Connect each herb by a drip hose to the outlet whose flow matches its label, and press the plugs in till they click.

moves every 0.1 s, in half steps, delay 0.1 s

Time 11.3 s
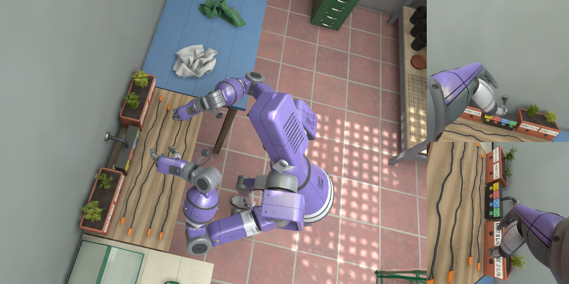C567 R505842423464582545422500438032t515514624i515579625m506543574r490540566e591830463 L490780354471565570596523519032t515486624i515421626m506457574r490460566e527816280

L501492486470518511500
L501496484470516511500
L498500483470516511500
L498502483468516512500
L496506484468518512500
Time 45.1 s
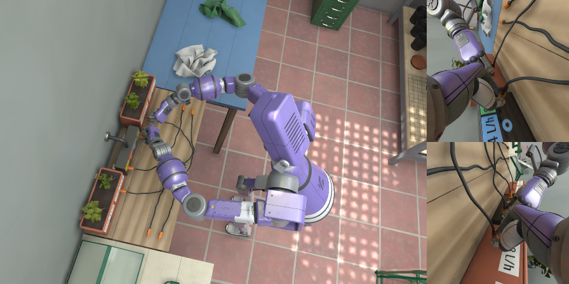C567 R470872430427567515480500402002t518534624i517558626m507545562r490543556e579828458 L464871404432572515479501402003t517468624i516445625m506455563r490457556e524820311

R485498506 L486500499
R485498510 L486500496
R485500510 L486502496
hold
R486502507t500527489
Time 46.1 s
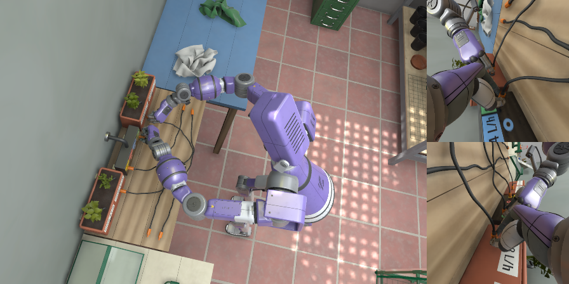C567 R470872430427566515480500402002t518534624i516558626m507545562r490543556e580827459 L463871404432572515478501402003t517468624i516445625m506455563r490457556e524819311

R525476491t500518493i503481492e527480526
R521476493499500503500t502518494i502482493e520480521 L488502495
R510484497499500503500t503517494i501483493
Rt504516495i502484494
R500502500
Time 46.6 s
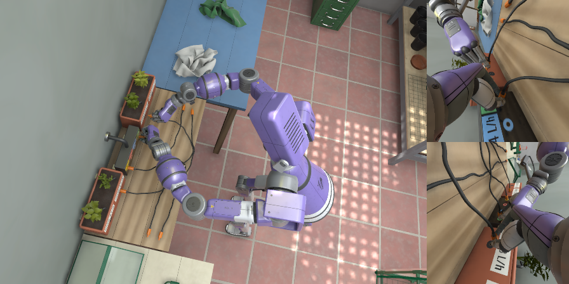C567 R474867429425564516479500402003t515533624i516558626m507545562r490543556e584824463 L463871404432572515479501402003t517468624i516445625m506455563r490457556e524819311

Rt503516495i502485494
hold
hold
Rt502516495i502486495 Lt500473489i505526487
R497502499
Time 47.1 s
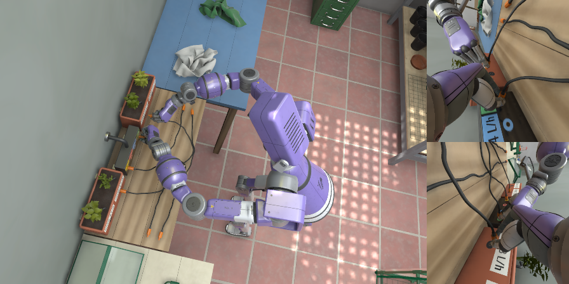C567 R475867429425564515480500402004t516533624i516558625m507545562r490543556e584824463 L463871404432572515479501402003t517468624i516445625m506455563r490457556e524819311

R496502500t503515495
Rt503516495
hold
hold
hold
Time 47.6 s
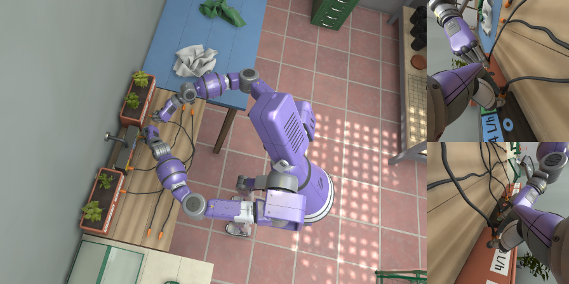C567 R474867429425564516480500402003t517533624i516558626m507545562r490543556e584824463 L463871404432572515479501402003t517468624i517445625m506455563r490457556e524819311

hold
R494512501501496497500
R490522503500492496500
R488526502499492494500
R488522502499492494500
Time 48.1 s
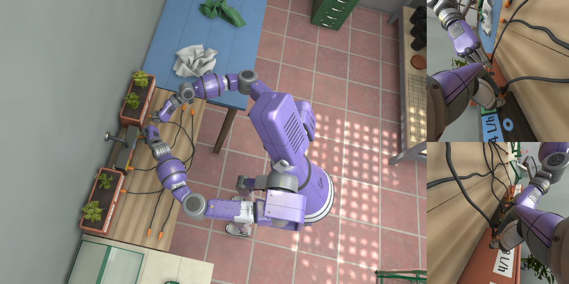C567 R473870429426566512484500401003t517533624i516558626m507545562r490543556e582826461 L463871404432572515479501402003t517468624i517445625m506455563r490457556e524819311

R489514501
R490508503
R488504504
R488502502 Lt499473489
R489500501
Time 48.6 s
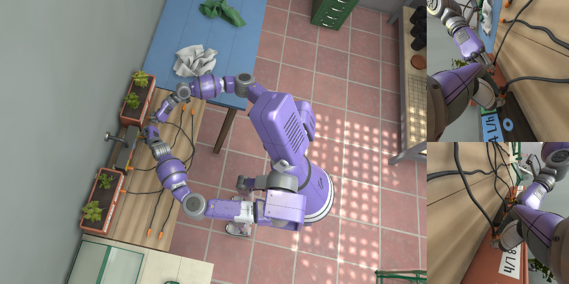C567 R470872430427567511486500401003t518533624i516558626m507545562r490543556e579828458 L463871404432572515479501402003t517468624i517445625m506455563r490457556e524819311

R492500502
hold
hold
hold
R496498502t501522491i504479491m500500501
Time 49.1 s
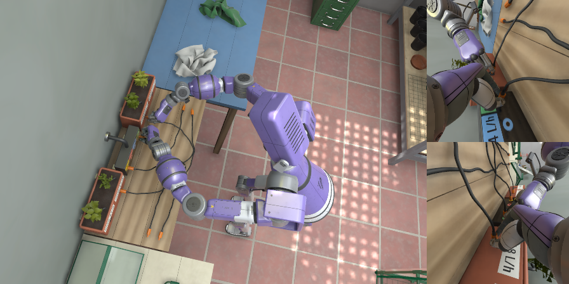C567 R470872430427567510486500401003t519533624i516558626m507545562r490543556e578828458 L463871404432572515479501402003t516468624i517445625m506455563r490457556e524819311

R496496502t501528488i505473487
R498500505
R499506507i505472487
R497510504
R495510496
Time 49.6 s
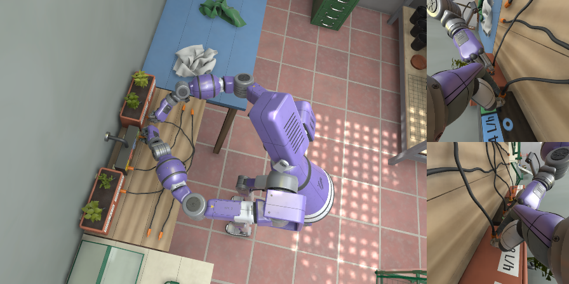C567 R470872431427567510486500401002t518534624i516558626m507545563r490543556e578828458 L463871404432572515479501402003t516468624i517445625m506455563r490457556e524819311

R494504492
R494498492
R491494500
R491492509
R489496513
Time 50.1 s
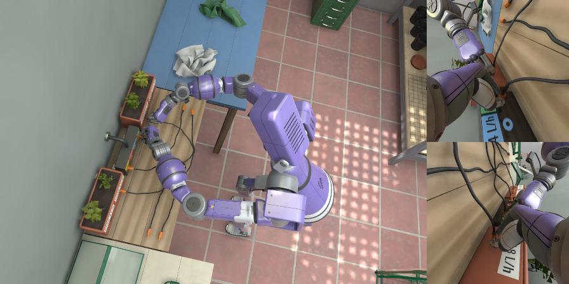C567 R470872430427568510486500401002t519534624i516558626m507545563r490543556e578828458 L463871404432572515479501402003t515468624i517445625m506455563r490457556e524819311

R489502513
R487506509
R485508506
R485504506
R484500504
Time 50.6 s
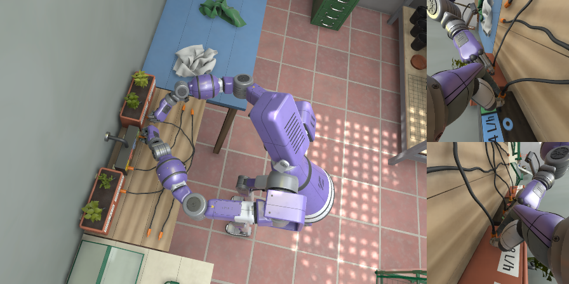C567 R469872430427568510486500401001t521535624i516558626m507545563r490543556e577828457 L463871404432572515479501402003t515468624i517445625m506455563r490457556e524819311

R483500507
R485502510t497526489m500500499
hold
hold
R487506509t495524490i506471486
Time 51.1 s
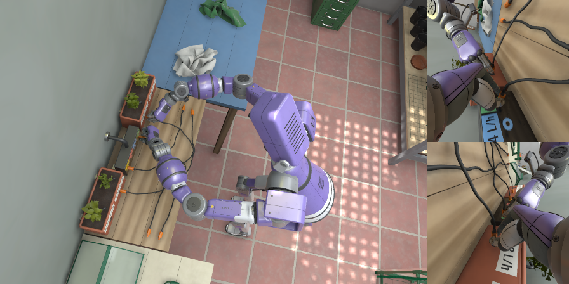C567 R469871430427568510487500401001t522536623i516559626m507545562r490543556e577828457 L463871404432572515479501402003t515468624i517445625m506455563r490457556e524819311

hold
hold
R489506508 Lt502473489
R497504504t493520492i505474488
R507502501501502502500t492518493i504476490
R518490495502506504500t493516494i504478491e526486524
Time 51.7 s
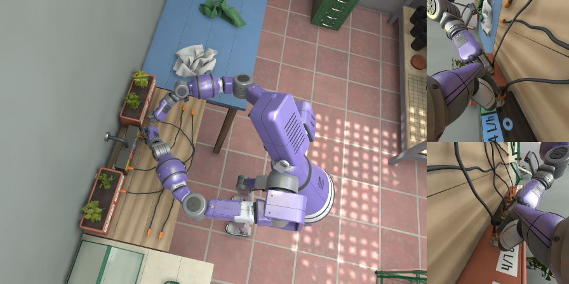C567 R470871430427568510486500401001t520535624i516559626m507545562r490543556e578828458 L463871404432572515479501402003t515468624i517445625m506455563r490457556e524819311

R526478489501510506500i503480492e533478532
R521478489501510506500t503516495i500482492
R510488493t508514496i499483493
Rt510514496
R499500498498500501500t510515496i501484494
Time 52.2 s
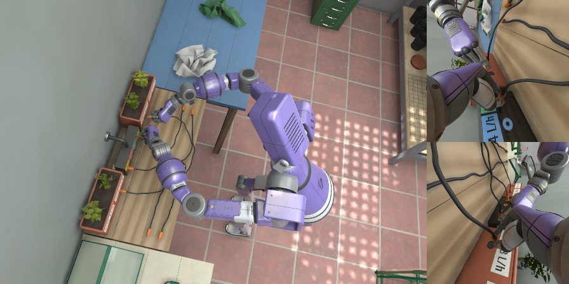C567 R474867429425564516480500402002t510534624i517557626m507545562r490543556e583824463 L463871404432572515479500402003t515468624i517445625m506455563r490457556e524819311

Ri501485494
Rt505513496i501487495
Rt503511497i501490497
hold
Rt501512496
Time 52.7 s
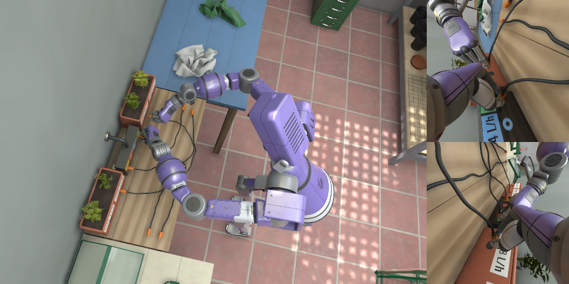C567 R474867429425564515480500402004t517533625i516558626m507545562r490543556e584824463 L463871404432572515479500402003t515468624i517445625m506455563r490457556e524819311

R494510501500504500500i502488496
R488518499501510502500
R486524499502514504500t501512496
R486522499502514504500 Lt503473488
R489516501t501513496i502487495
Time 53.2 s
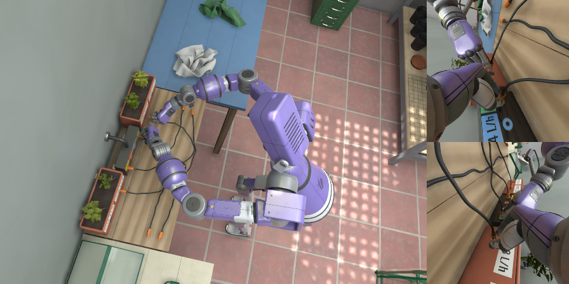C567 R472870429425563521473500404003t517533624i516558626m507545562r490543556e582825462 L463871404432572515479500402003t515468624i517445625m506455563r490457556e524819311

R489508501500504500500
R489502501
R488502502t501514496
R490502503i502486495
R492500502
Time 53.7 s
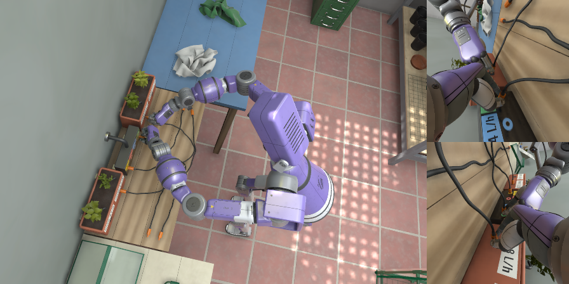C567 R470872429426562523470500405003t517533624i516558626m507545562r490543556e581826460 L463871404432572515479500402003t515468623i517445625m506455563r490457556e524819311

R494500501t501515495
hold
hold
hold
R496498502t501518494i503482494m500500501
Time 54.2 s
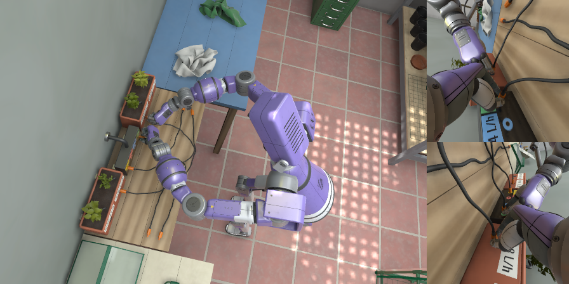C567 R469872429426563523470500405003t518533624i516558626m507545562r490543556e580826460 L463871404432572515479500402003t515468623i517445625m506455563r490457556e524819311

R496496502t502526489i505474488
R497498506t502528488i505472487
R497504508t502529487i506472486
R497510504t501528488
R495510498
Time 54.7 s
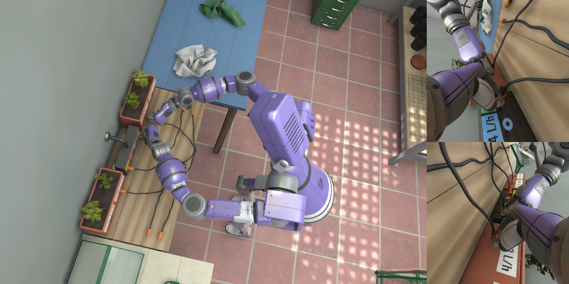C567 R469872429425562523470500405002t518535624i516558626m507545563r490543556e580826460 L463871404432572515479501402003t515468623i517445625m506455563r490457556e524819311

R494506497
R494500497
R492496502
R491496509
R490500512
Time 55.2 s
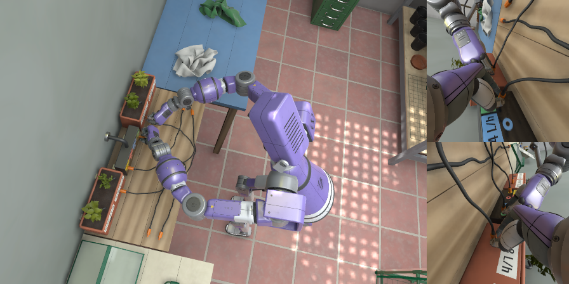C567 R469871429426563523470500405002t519534624i516557626m507545563r490543556e580826460 L463871404432572515479500402003t515468623i517445625m506455563r490457556e524819311

R489504513
R488508511
R487508509 Lt504473489
R486506507
R486502507
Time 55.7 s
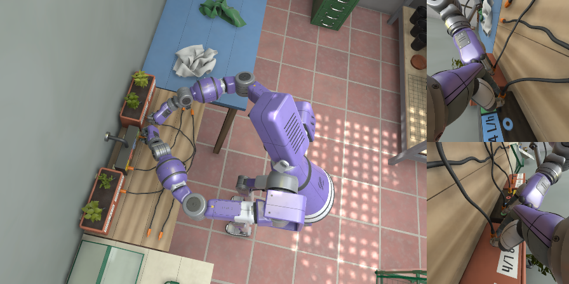C567 R468872429426563523471500404001t520535624i516558626m507545563r490543556e579827459 L463871404432572515479501402003t515468623i517445625m506455563r490457556e524819311

R487500509
R488500511t498526488i506471486m500500499
hold
R489502513
Rt496525489
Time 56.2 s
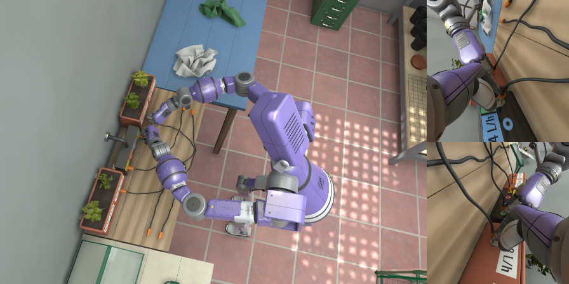C567 R468871429426563523471500404000t521536623i516558626m507545562r490543556e579826459 L463871404432572515479501402003t515468623i517445625m506455563r490457556e524819311

hold
R488504511
hold
Rt495522492i505473488
R492502506t493517494i504477491
R496502502t493513496i504481493
R498502501t493512496i502483494e500492504
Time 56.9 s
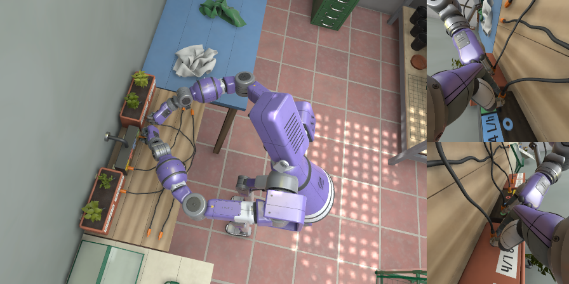C567 R468871429426563523470500405002t519535624i518558626m507545562r490543556e579826460 L463871404432572515479501402003t516468623i517445625m506455563r490457556e524819311

R498502501t495511496i500486494
R502502499t498511496i500487495
R506502499t500510497i502489496
R510502497i501490497
R512502496t501508498i500492498m500500501
